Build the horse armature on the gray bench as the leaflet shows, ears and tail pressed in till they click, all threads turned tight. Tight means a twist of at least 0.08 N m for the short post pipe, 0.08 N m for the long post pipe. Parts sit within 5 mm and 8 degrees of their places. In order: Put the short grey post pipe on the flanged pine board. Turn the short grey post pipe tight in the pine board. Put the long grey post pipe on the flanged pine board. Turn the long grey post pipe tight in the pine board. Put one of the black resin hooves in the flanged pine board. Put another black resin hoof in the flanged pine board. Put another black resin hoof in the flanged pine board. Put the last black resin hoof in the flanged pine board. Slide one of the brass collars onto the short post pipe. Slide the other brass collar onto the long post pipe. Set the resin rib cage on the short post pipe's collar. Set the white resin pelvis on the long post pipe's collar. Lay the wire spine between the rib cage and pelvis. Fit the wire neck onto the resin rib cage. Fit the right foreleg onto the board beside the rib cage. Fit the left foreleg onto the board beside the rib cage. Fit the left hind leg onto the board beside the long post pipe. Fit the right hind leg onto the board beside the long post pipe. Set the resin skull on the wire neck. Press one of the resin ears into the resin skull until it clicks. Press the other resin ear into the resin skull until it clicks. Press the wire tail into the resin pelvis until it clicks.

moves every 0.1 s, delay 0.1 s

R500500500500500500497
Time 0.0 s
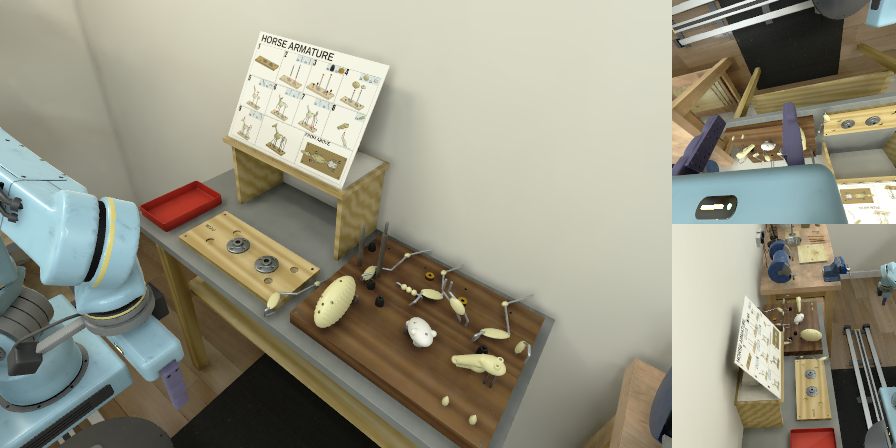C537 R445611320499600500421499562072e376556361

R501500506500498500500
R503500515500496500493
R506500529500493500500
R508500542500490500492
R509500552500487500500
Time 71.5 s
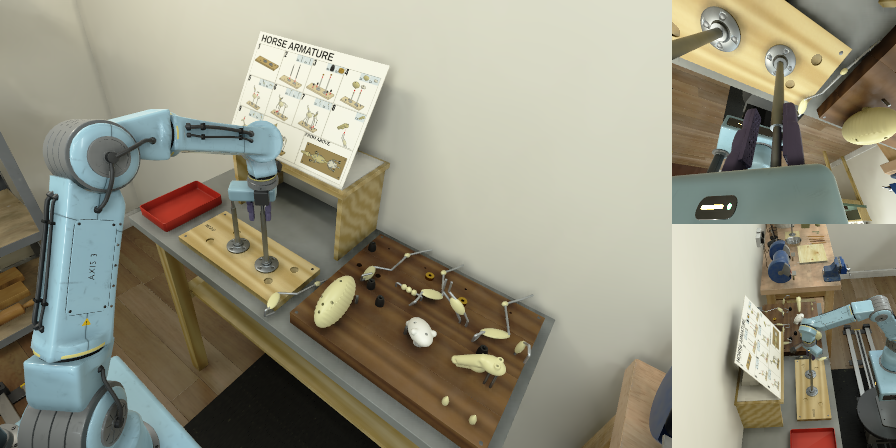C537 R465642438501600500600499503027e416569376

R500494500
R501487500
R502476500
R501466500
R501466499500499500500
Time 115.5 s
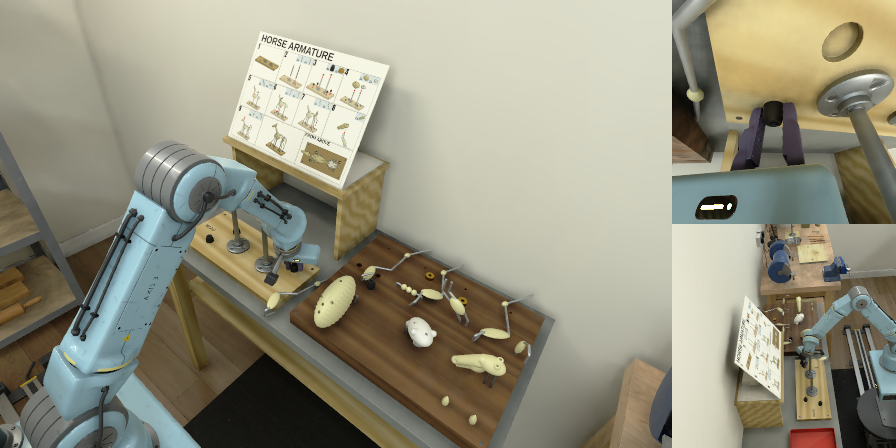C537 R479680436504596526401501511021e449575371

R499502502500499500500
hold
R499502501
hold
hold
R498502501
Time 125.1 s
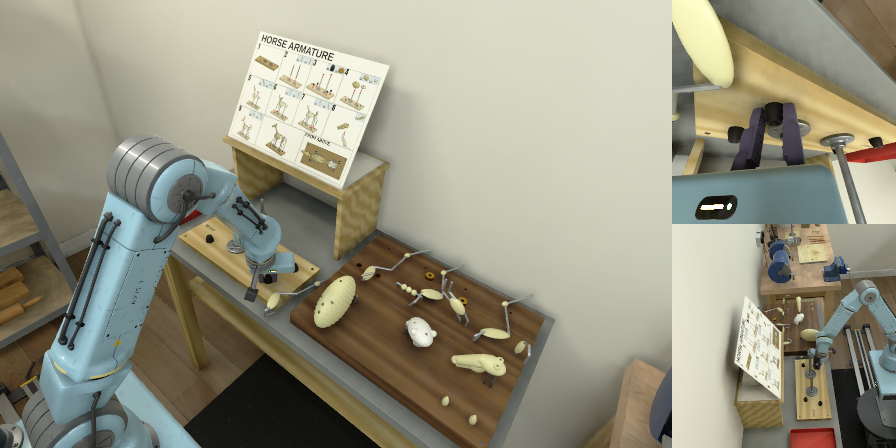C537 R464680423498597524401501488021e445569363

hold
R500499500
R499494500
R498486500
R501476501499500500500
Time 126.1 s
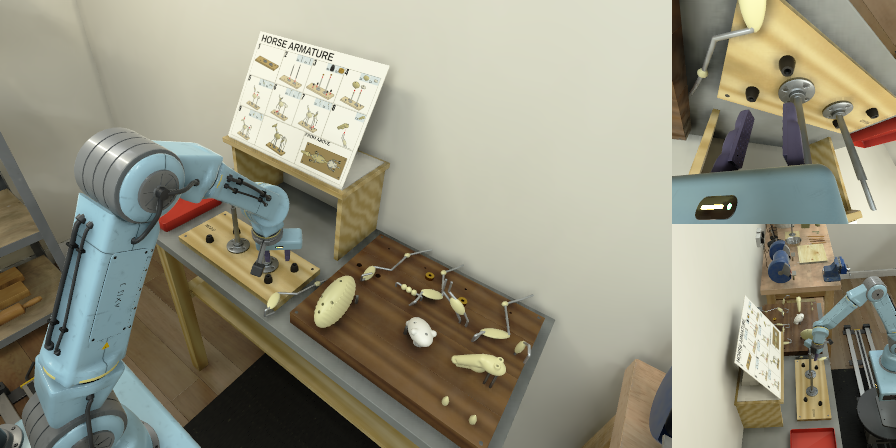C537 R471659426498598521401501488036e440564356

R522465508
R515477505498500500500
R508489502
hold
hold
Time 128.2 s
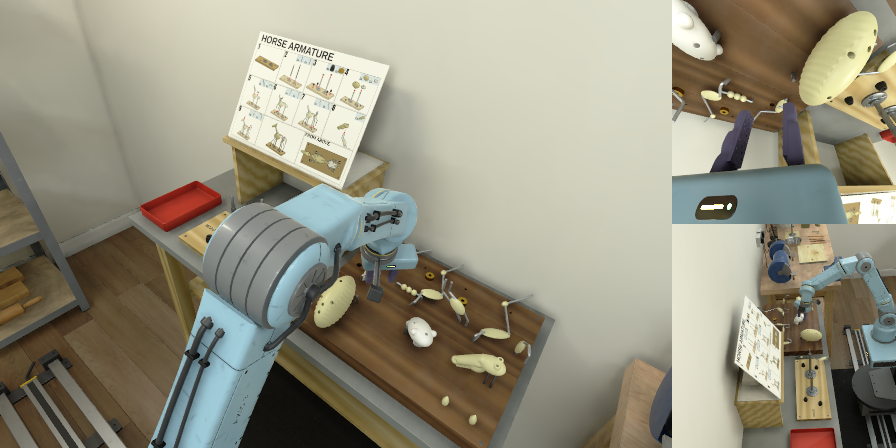C537 R528645391499598518401501488036e489565319

B500487500
hold
hold
hold
hold
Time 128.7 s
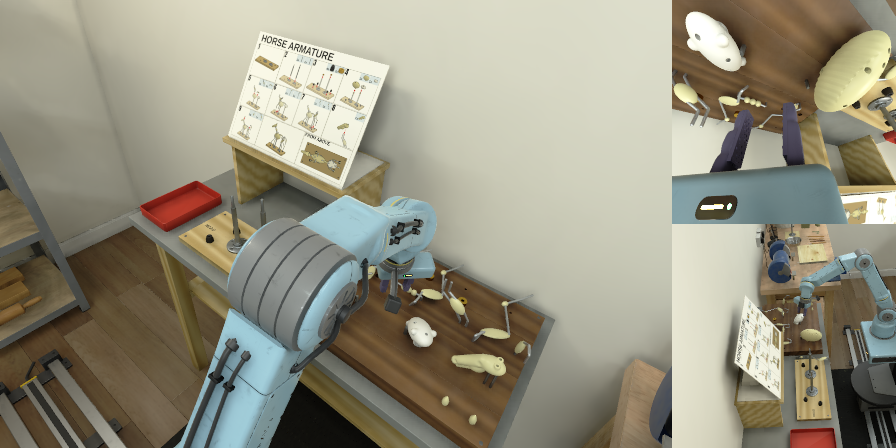C537 R533645387499598518401501488036e494565314

hold
R509500503499500500500
R520500507498500500500
R535501513496500500500
R545501516495500500500
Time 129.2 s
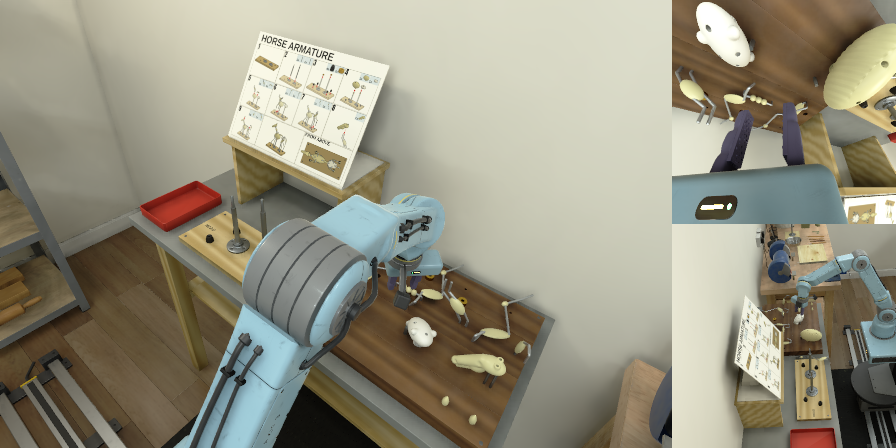C537 R542645391499599514401501488036e500569319

R550501518495500500500
R551501518495500499500
R545501516496500499500
R537501513496500500500
R534500512497500499500
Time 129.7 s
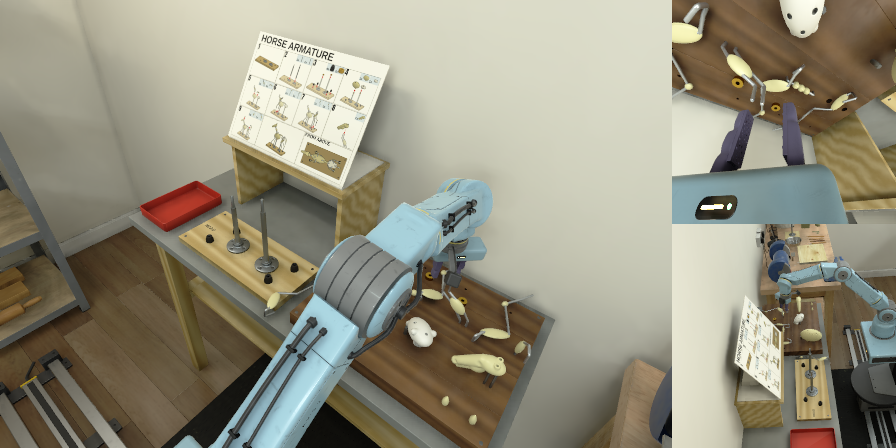C537 R566645400500600506401500489036e516588335

R531502512497500499500
R526505510497500500500
R523508508498500500500
R519516506498500500500
R514525505
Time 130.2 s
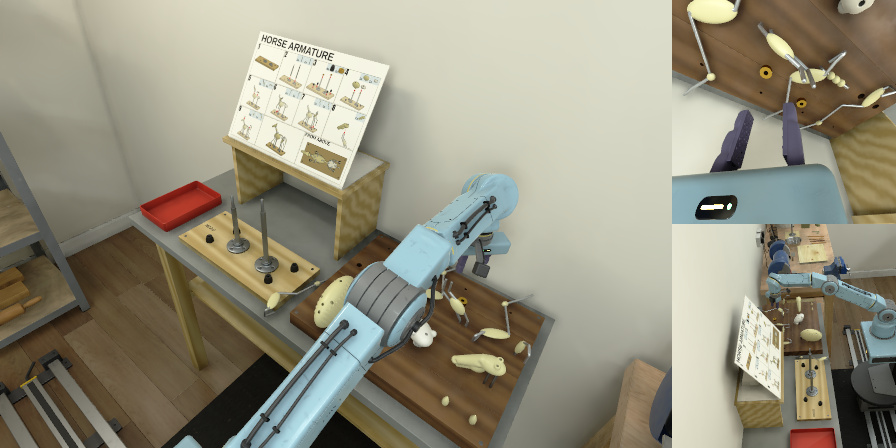C537 R579647406500600501401500489036e524606345

R509536504
R505544502
R502542501
R501532501
R499518500
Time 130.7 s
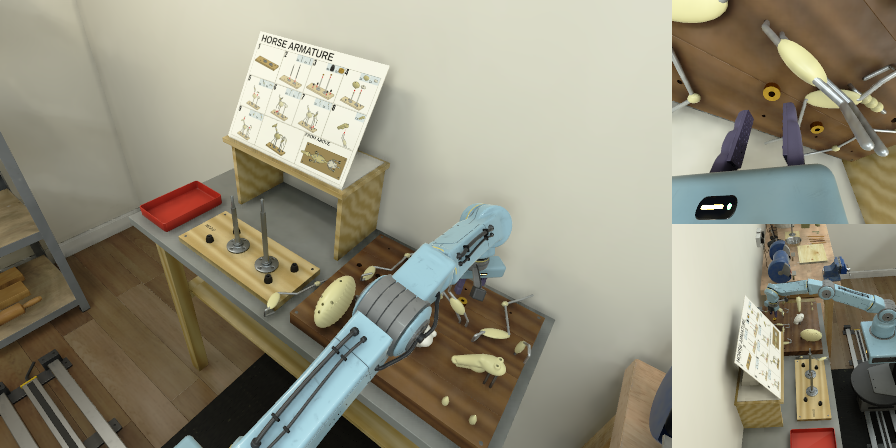C537 R583668407500600500401500489036e528615347

R500507500
R500501500
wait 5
R500500501
hold
hold
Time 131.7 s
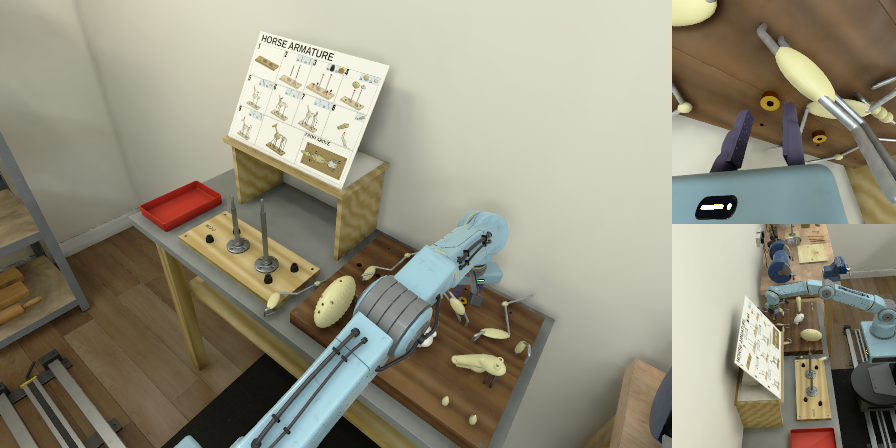C537 R583671408500600500401500489036e528616347

R500501500499500500497
R501505499
R502510498500500499493
R504511498
R503509500500499500500
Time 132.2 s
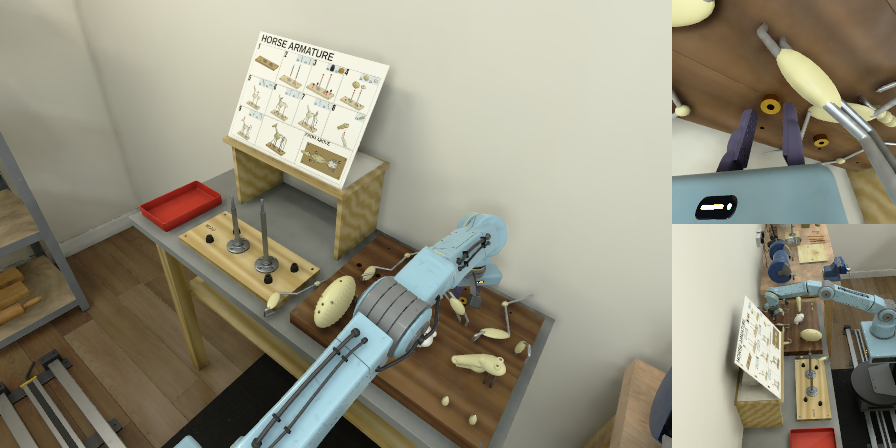C537 R583673407501600500401501489028e529616347

R502507500
hold
hold
R500500501500500500472
hold
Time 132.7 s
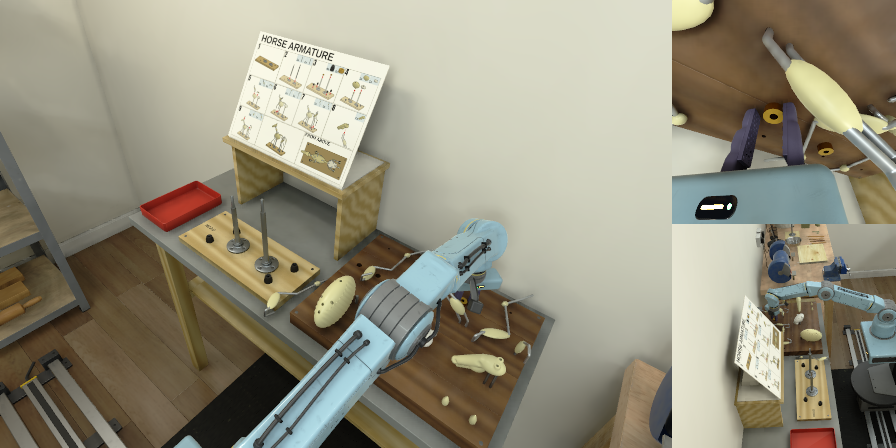C537 R584676407501600500401501488028e529618347

hold
hold
hold
hold
R500490500
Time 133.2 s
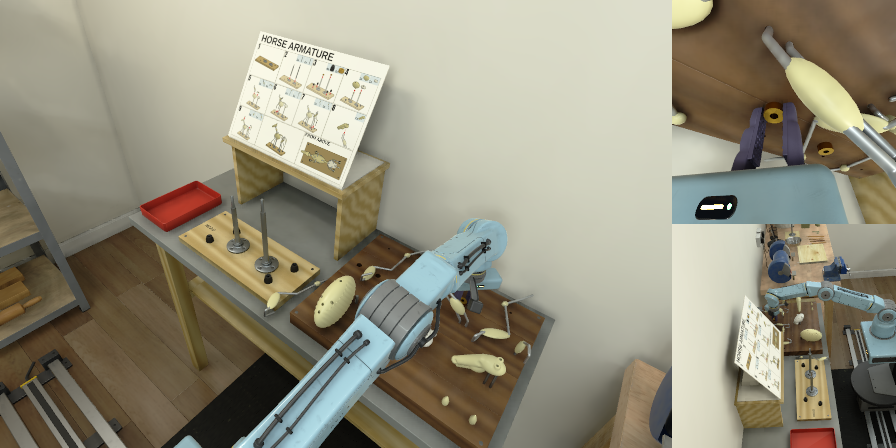C537 R584676407501600500401501488020e529618347

R498481500500501500500
R492476502
R485476504500502500500
R473476507499504500500
R462477510499505500500
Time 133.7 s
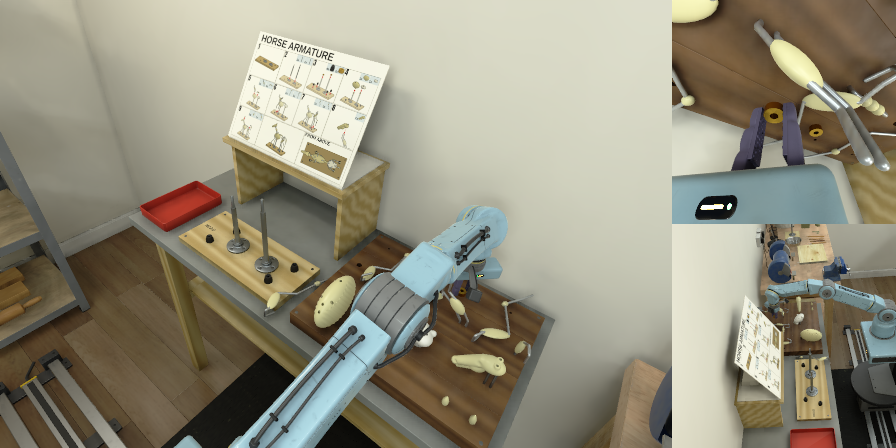C537 R580666408501600500401501490020e527613347

R454482513500505500500
R454489512500506500500
R463495510500505500500
R473498508500503501500
R487500503
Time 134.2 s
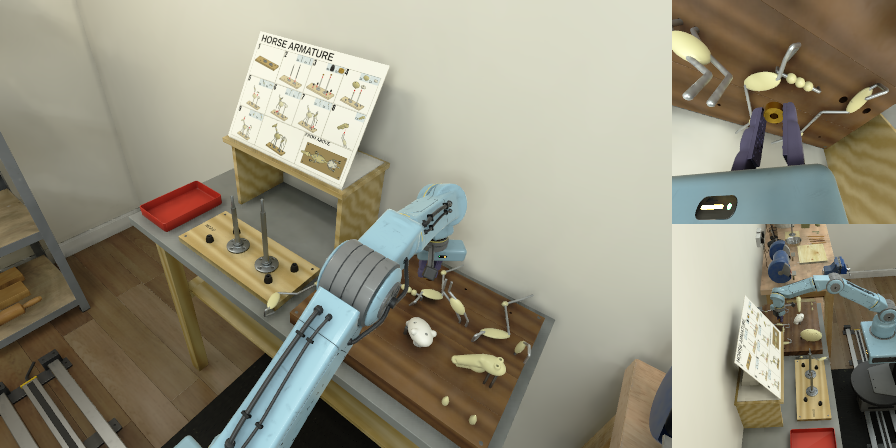C537 R557658413501600499400501500020e512596346

R497500501500501500500
hold
hold
B500502500
B500509500
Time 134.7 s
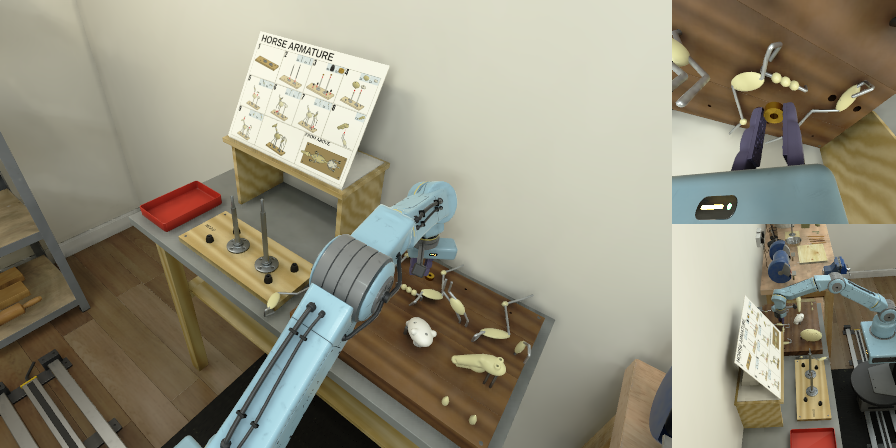C537 R555658414501600499400501501020e511595346

B500522500
B500536500
B500547500
B500553500
B500554500
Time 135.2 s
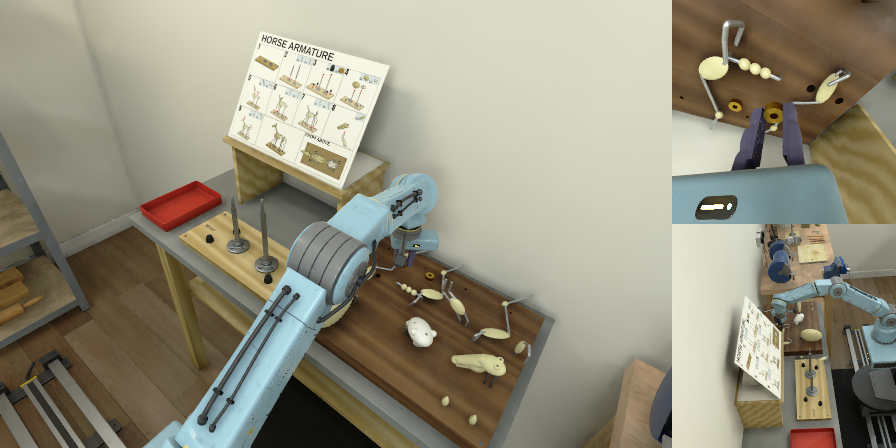C537 R542658424501600499400501501020e496595359

B500548500
B500539500
B500524500
B500509500
hold
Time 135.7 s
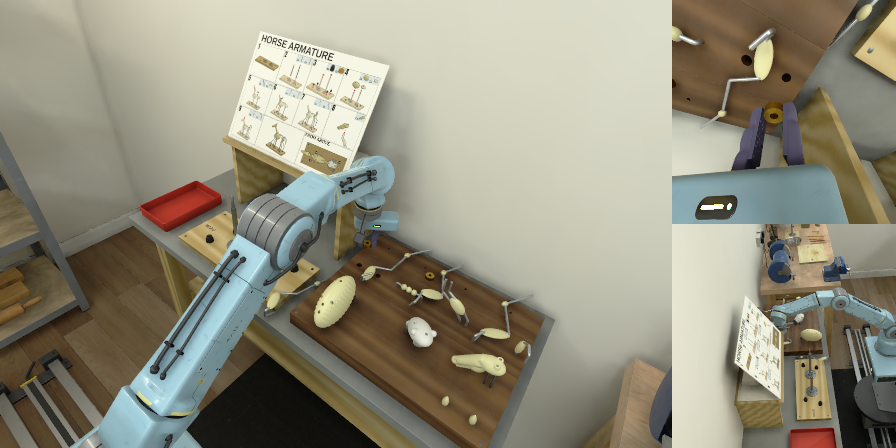C537 R525658438501600499400501501020e481595370

hold
hold
hold
hold
R497491498
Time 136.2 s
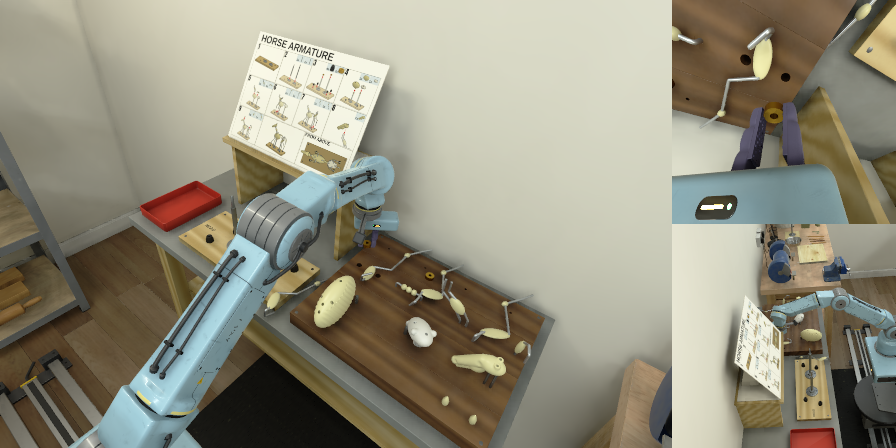C537 R526658437501600499400501501020e482595370

R494479495
R490465490
R486456488
R479451489500501500500
R473455494499502500500
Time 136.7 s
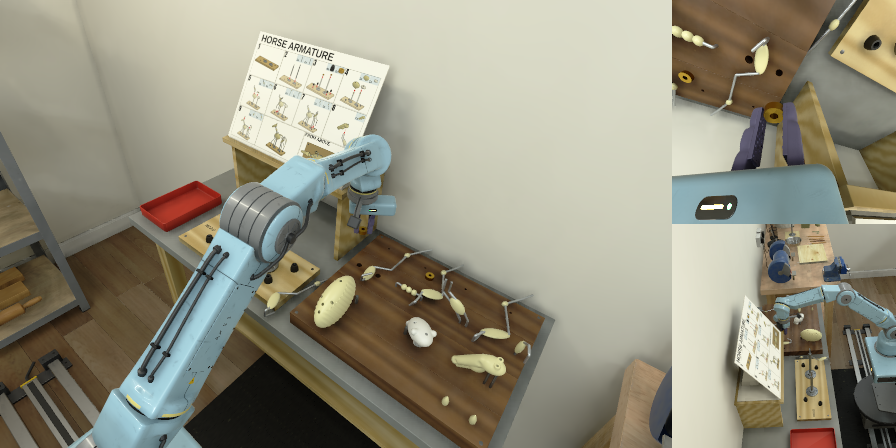C537 R520642432501600500400501502020e478587365

R467464500499504500500
R462473505500505500500
R454484512500506500500
R448492518500507501500
R444499522500507501500
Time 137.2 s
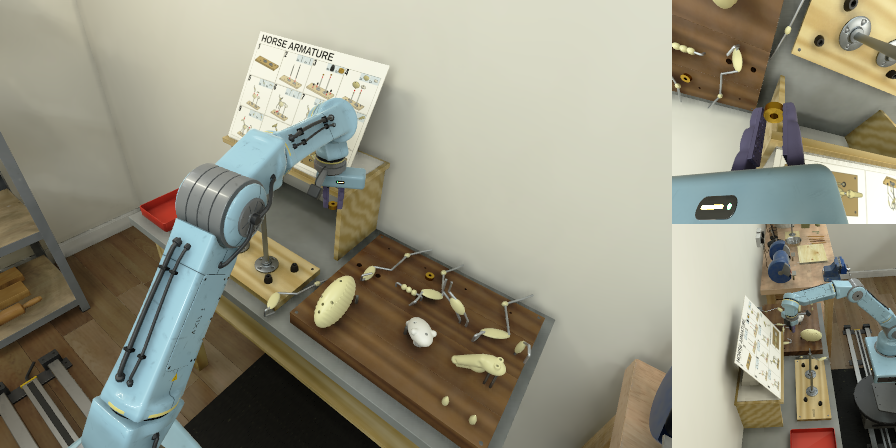C537 R496626435501600499401501512020e462577362

R443502523500508500500
R443504525500508500500
R443504525500508500500
R443504524500508500500
R444503523500508500500
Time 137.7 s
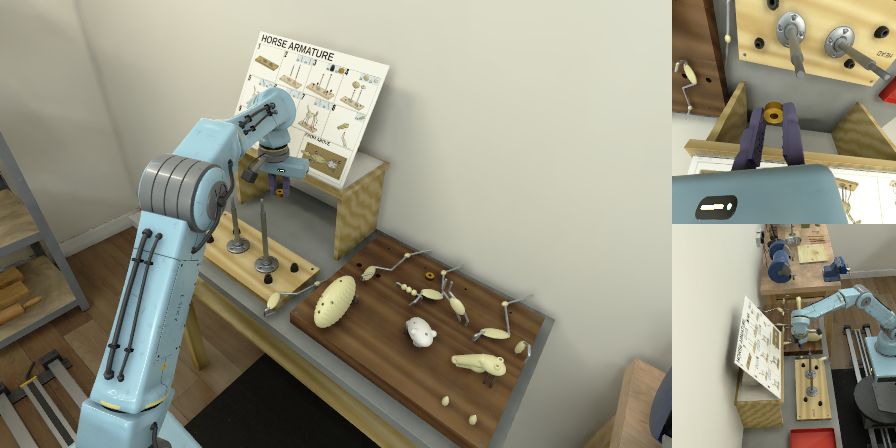C537 R468628446502600499403502526020e451577366

R447503522500508501500
R450505521500507501500
R462506516500505500500
R472508512500504500500
R486512506
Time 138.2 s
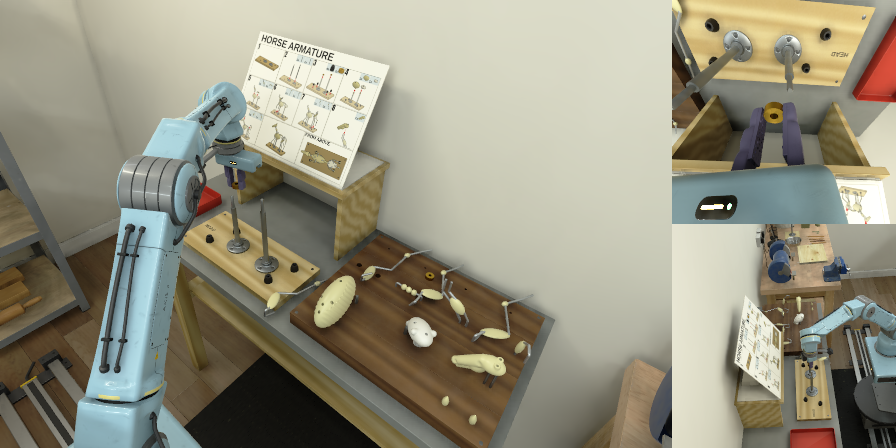C537 R441631455502600499408502538020e438582375

R493515503
R498511501
R499504500
R500499500500501500500
R500499500
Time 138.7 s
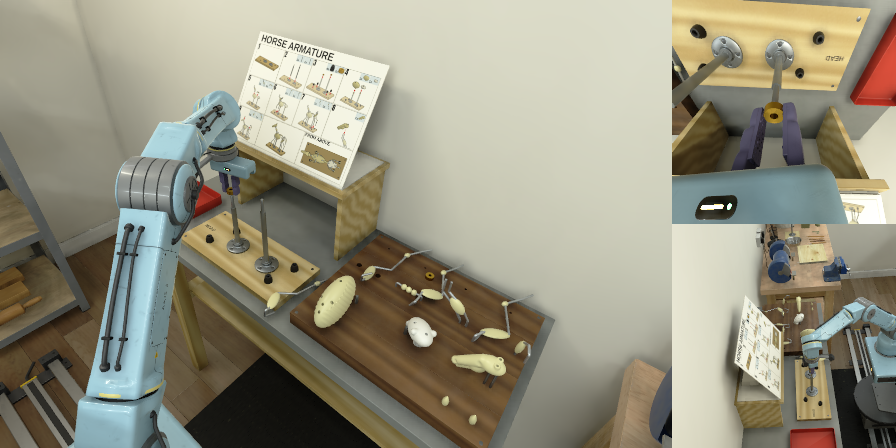C537 R439635456501600499408501539020e437583376

hold
hold
hold
R501500499
hold
hold
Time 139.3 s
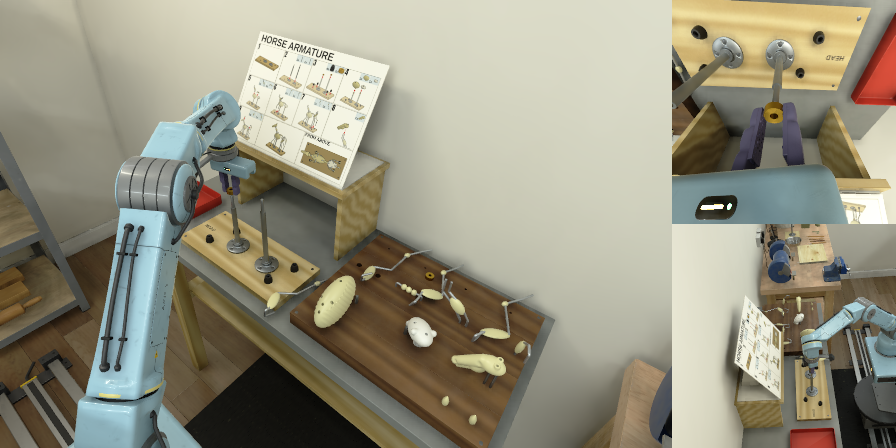C537 R439635456501600499408501540020e437583376

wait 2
R500502500
R500505500
R500506500
R500505500
R500505500
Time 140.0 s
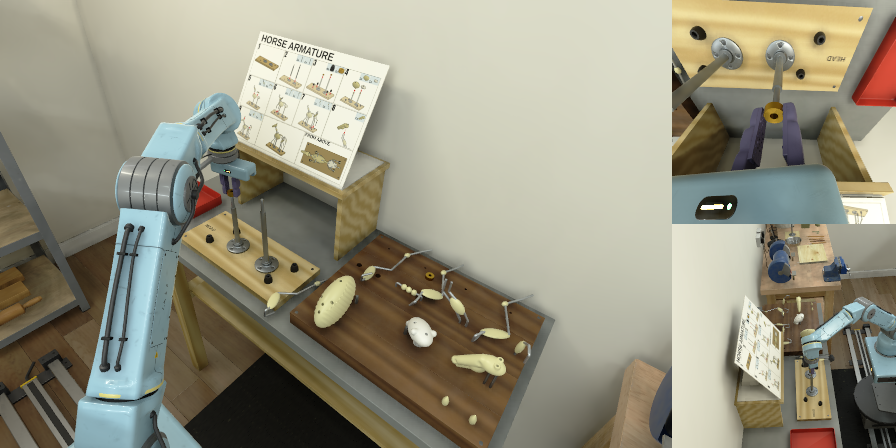C537 R439637456501600499408501540020e437583375

R500505500
R500505500
R500505500
R500505500
R500505500
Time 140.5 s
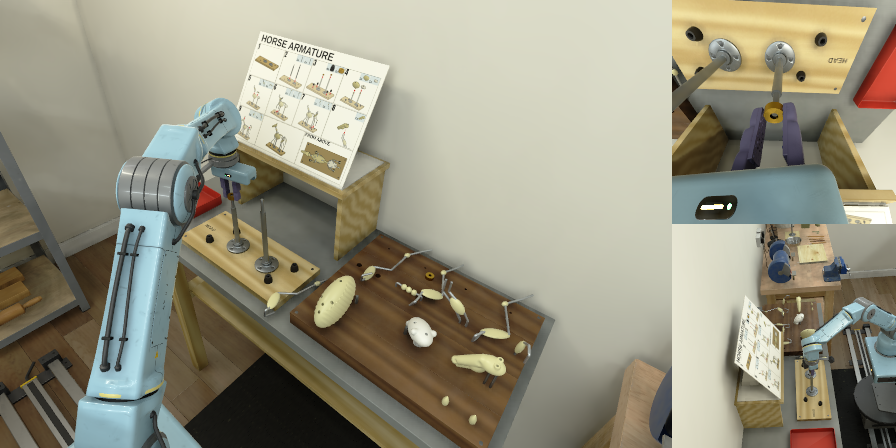C537 R439640456501600499408501540020e437583376

R500505500
R500505500
R500505500
R500505500
R500505500
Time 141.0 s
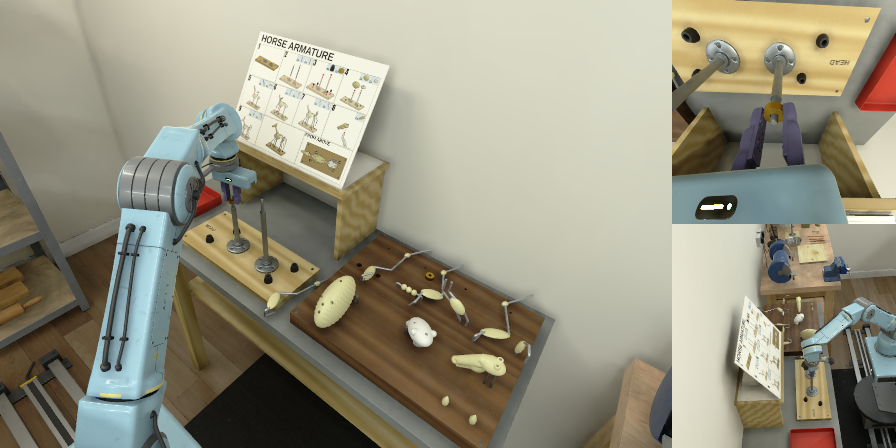C537 R439642456501600499408501540020e437583376

R500506499
R500506499
R500505500
R500505500
R500505500
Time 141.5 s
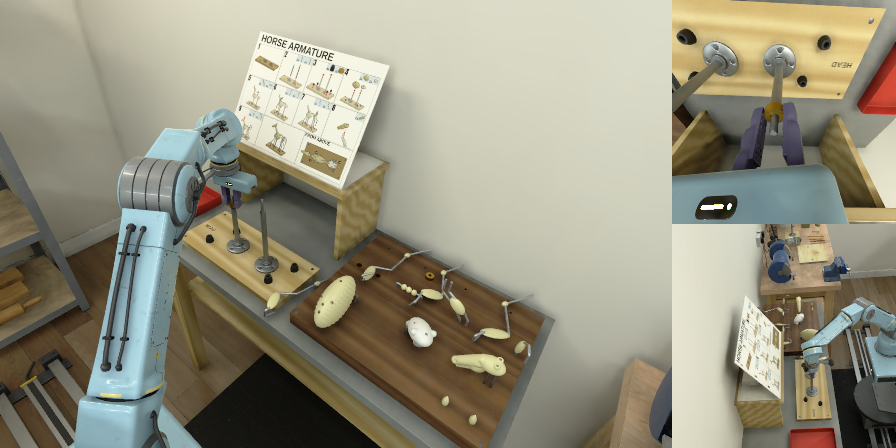C537 R439645456501600499408501540019e437583376

hold
hold
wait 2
R500501500500500500511
hold
hold
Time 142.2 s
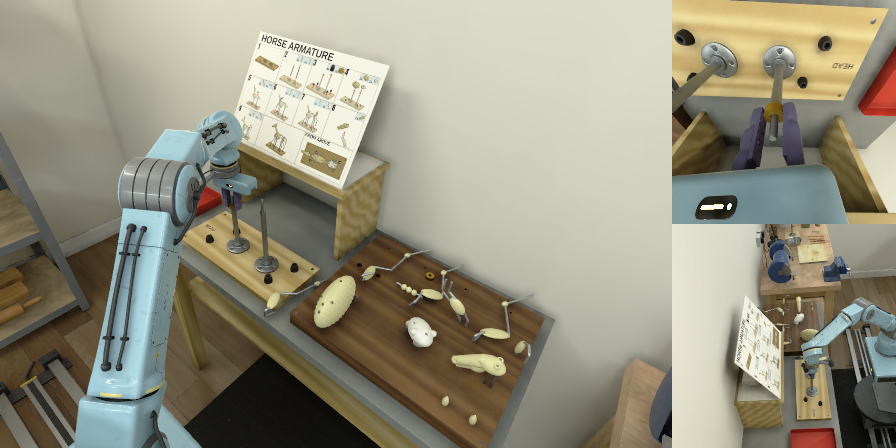C537 R439647456501600499408501540029e437584376

R500500500
R499497501
R498491501
R498484501
R499475500
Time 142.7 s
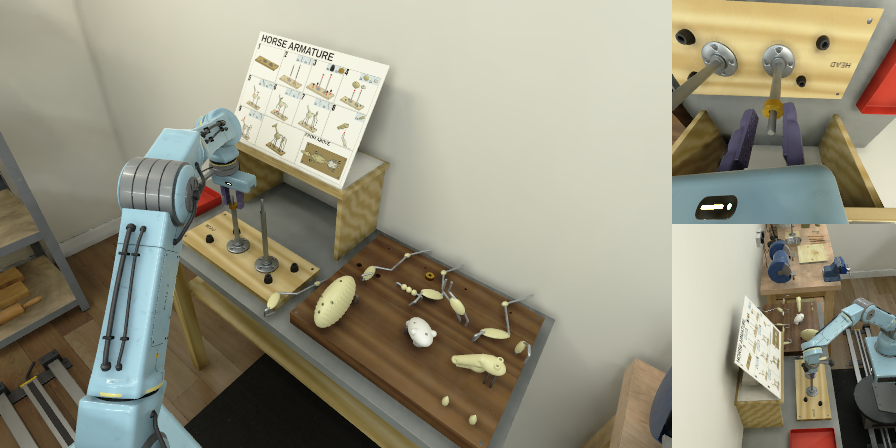C537 R439644456501600499408501540030e437584376

R504474498500501500500
R510479496501502499500
R519485493501505498500
R529488488502508497500
R541487483503510496500
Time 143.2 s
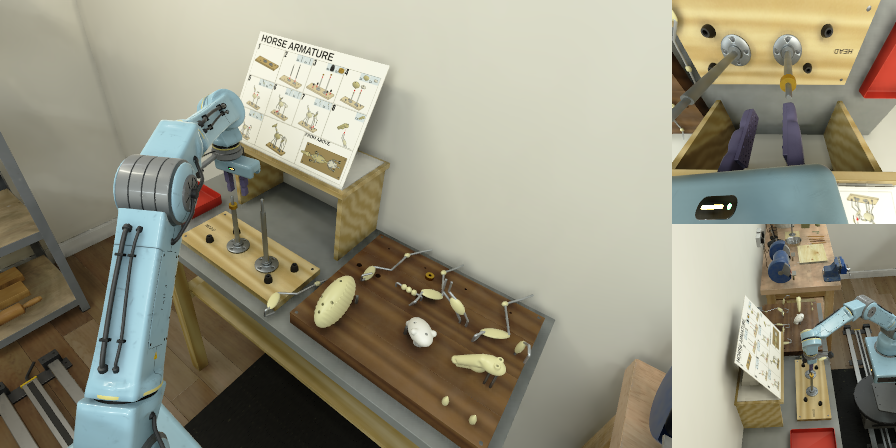C537 R445633454503600501411503545030e438581374

R548485479503512495500
R552484478504513494500
R553483478504514494500
R554484478504514494500
R554487478504514494500
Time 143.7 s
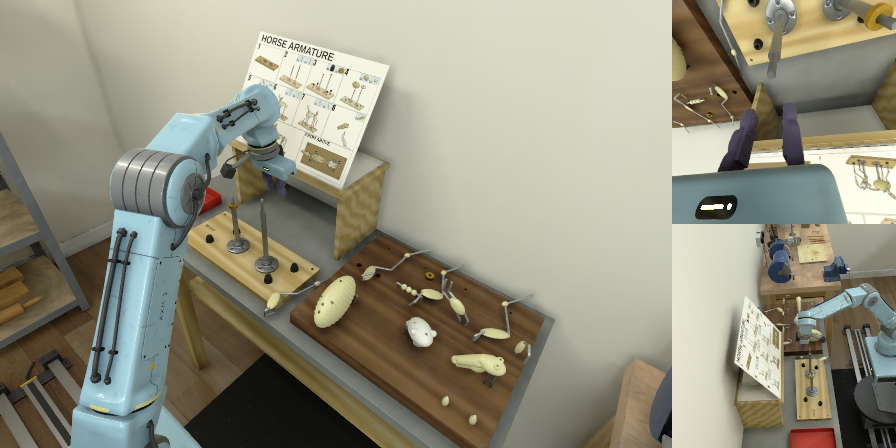C537 R475624443515599507426507567030e446572361

R554491480504513494500
R556498482503513494500
R557506485503513495500
R556513488504513495500
R555520491504512495503
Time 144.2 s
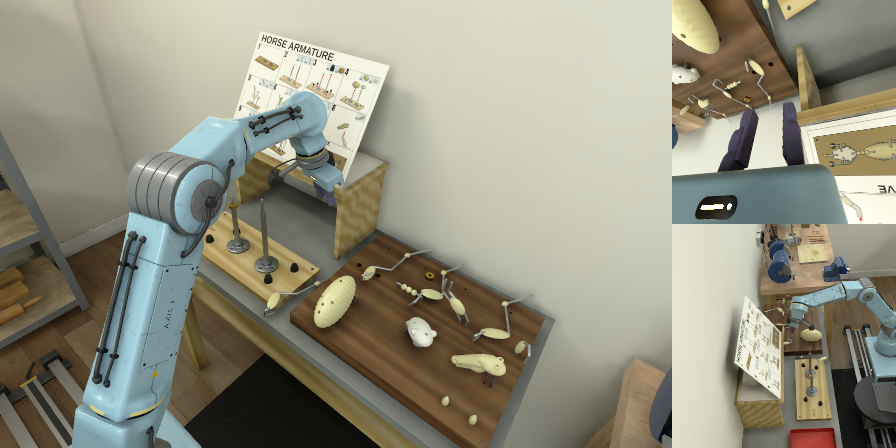C537 R502623435525596509443507582030e452572359

R551527494503511495500
R551531495503510495500
R550532496503510496500
R550531496503510496500
R550532496503510495500
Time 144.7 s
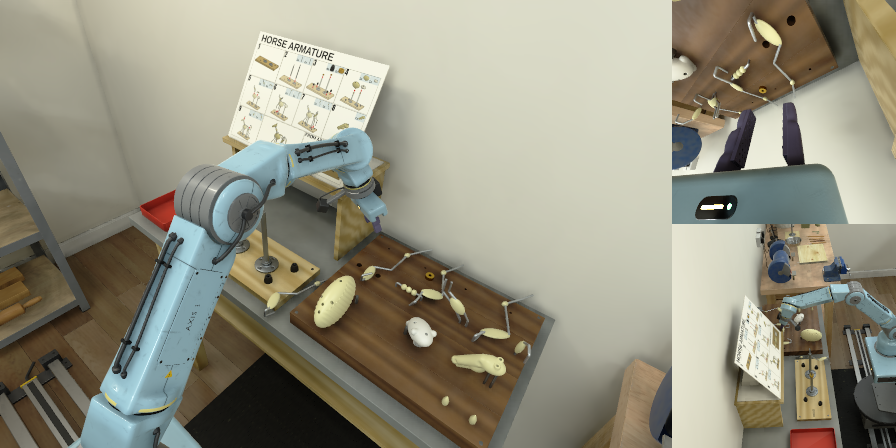C537 R534640433535593508463506593033e466582366

R549531496503510495503
R550532496503510496500
R548531496503510496504
R547530496503510495500
R540528497503508496500
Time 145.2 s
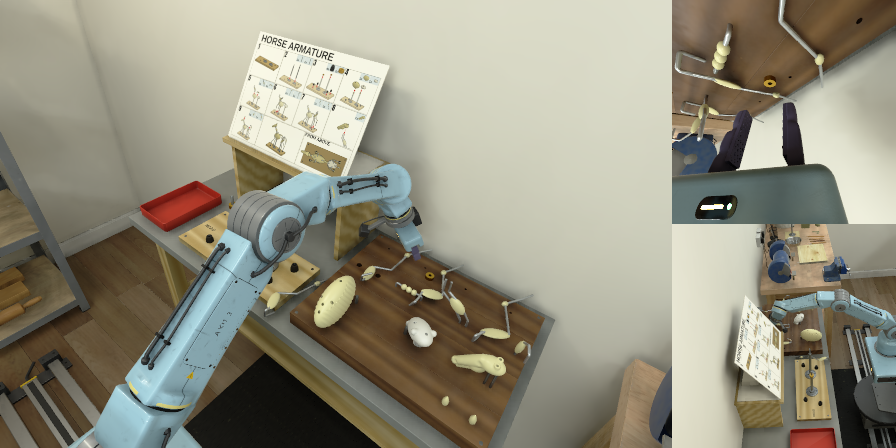C537 R558656432543590506480503598038e478594372

R530527498502506497500
R519523499501504498500
R510522501501502499500
R504516500
R500507500
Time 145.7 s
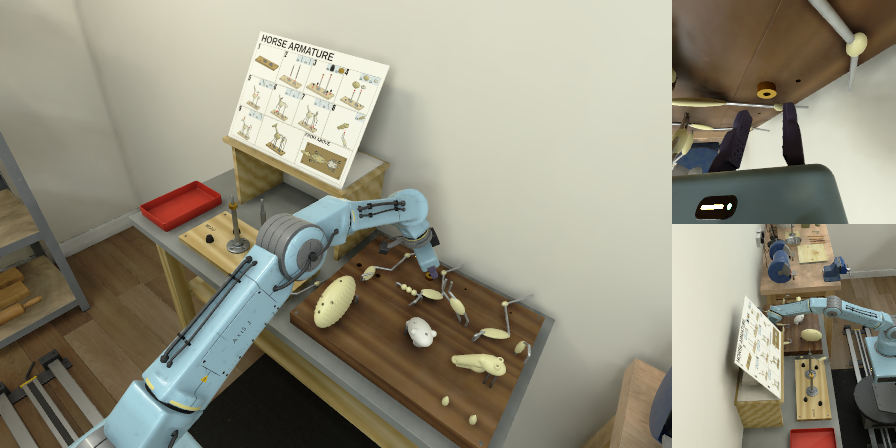C537 R570669432547588505489501599038e487608376

hold
hold
hold
R500505498500500500496
R501510496500500500490
R501511495
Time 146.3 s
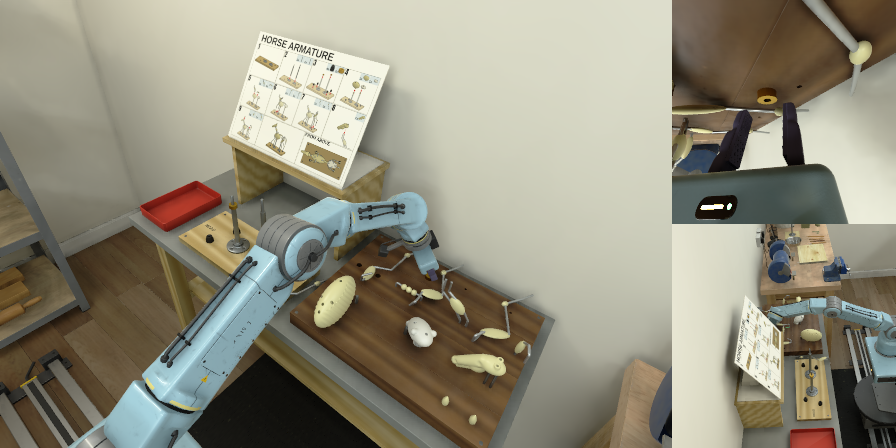C537 R570671431547588505489501599032e488609376

R501510496
hold
R500502499
hold
R500500500500500500472
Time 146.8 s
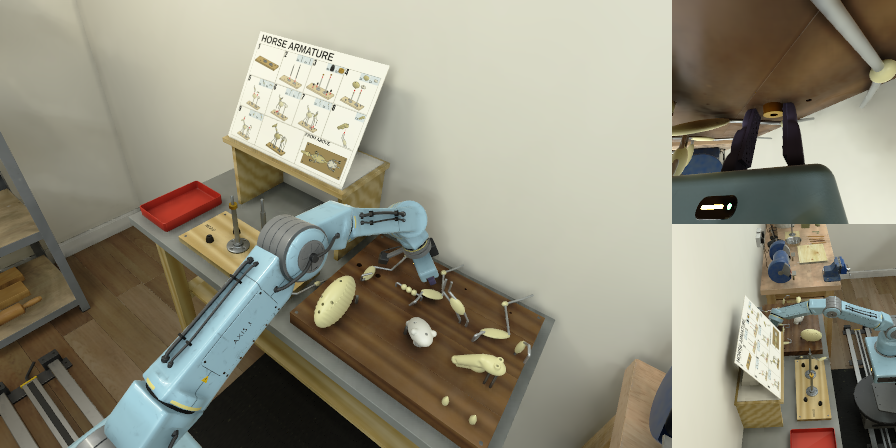C537 R570675430547588505489501599028e488609376

hold
hold
hold
hold
hold
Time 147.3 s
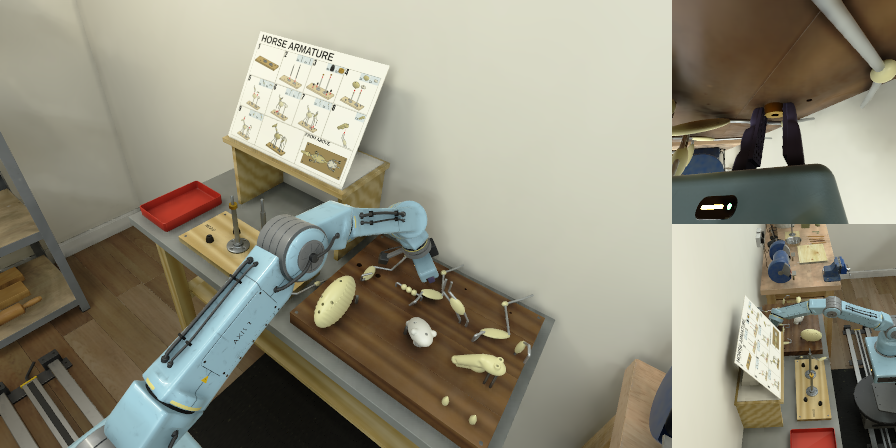C537 R570675430547588505489501599019e488609376

hold
hold
R500491500
R499483500
R493479500500498500500
R486479502500496500500
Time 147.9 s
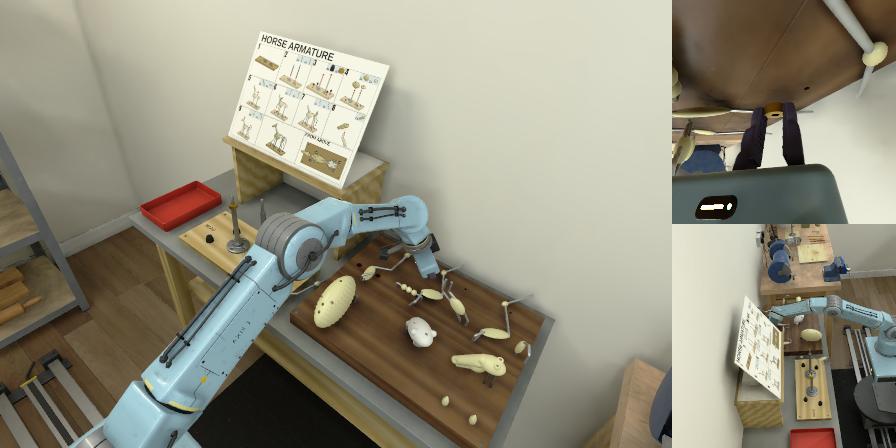C537 R569669430547588505487501599019e486606375

R475479504500493500500
R464480505499490500500
R454478506499487500500
R448476507500486500500
R446476507500485500500
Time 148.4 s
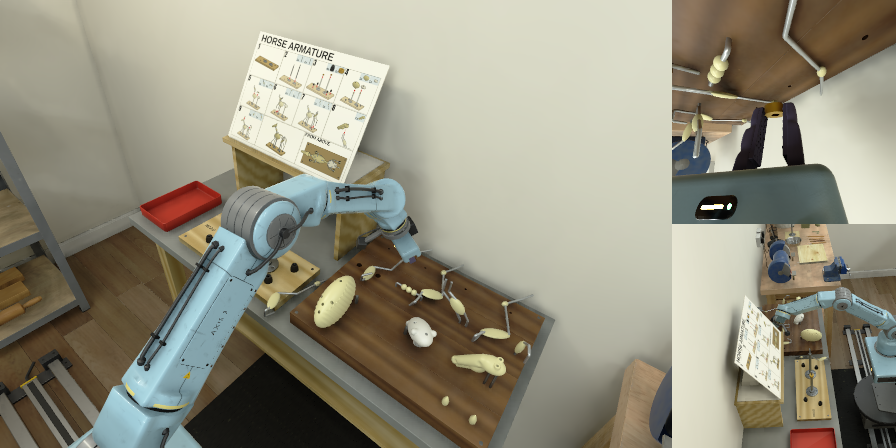C537 R552658432545588513471501596019e476592371

R446476507500485501500
R447476507500485501500
R447475507500485500500
R447476507500485500500
R446476507500485500500
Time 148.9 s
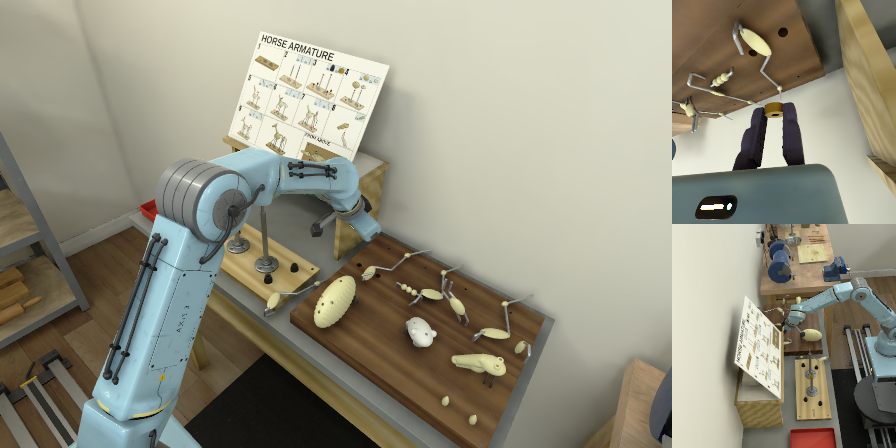C537 R522645434540588526445501583019e460574359

R447476507499485500500
R446476507499485500500
R447476507500486500500
R446475507500485500500
R446476507500485501500
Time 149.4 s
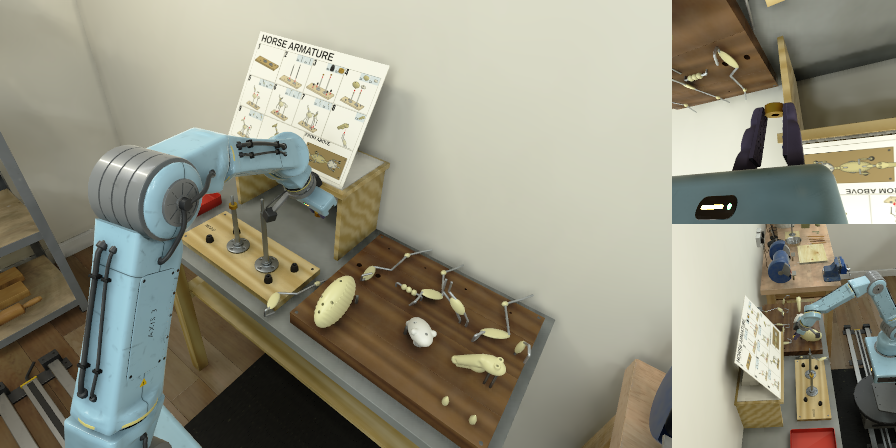C537 R489631437531588536422502562019e446563346

R448477507500486501500
R451478506500487500500
R457481505500488500500
R469490504500491500500
R480498503500494500500
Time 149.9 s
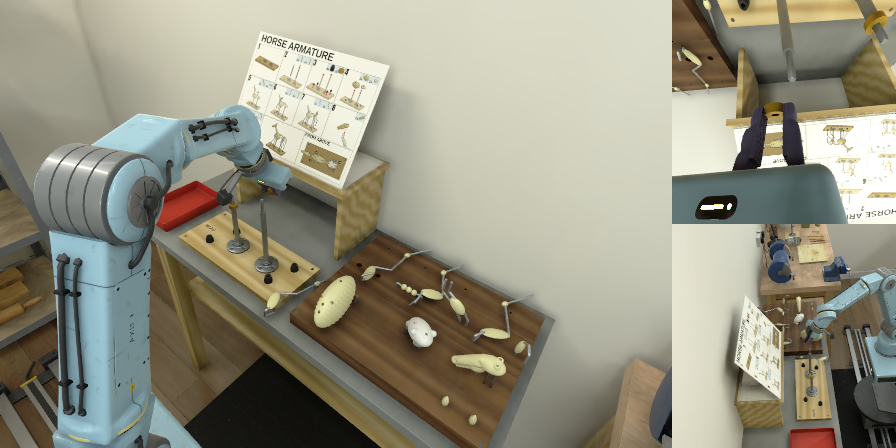C537 R466621438522588542410501544019e441560339

R488507502500496500500
R494511501
R498509500
hold
R500500500
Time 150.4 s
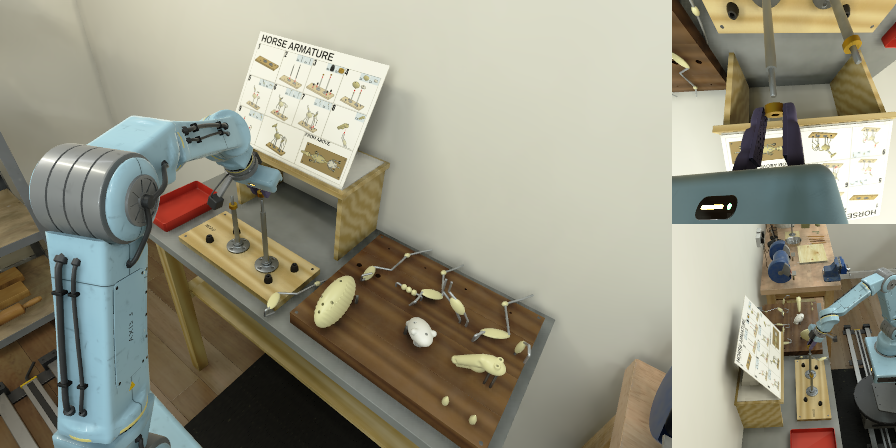C537 R462624439520588543408502539019e439560339

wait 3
R500501500
R500504499500500501500
R500506499
R500506499
R500505499
